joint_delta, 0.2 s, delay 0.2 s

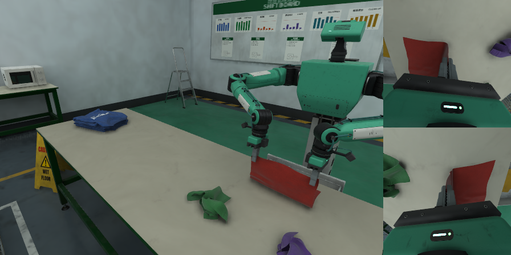R joints 87 25 -101 80 85 -75 -33, 686 -118 929, 8 0 -100, -100 3 -8, 2. L joints 83 28 -95 80 82 -77 -38, 690 143 929, 8 -1 -100, 100 -1 8, 2. Torso joints 686. Base. Camera 1563 296 1459, -67 -64 -37, -69 72 0

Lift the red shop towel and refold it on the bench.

R507555474662368541650503 L497558481656378547619502 B500500500
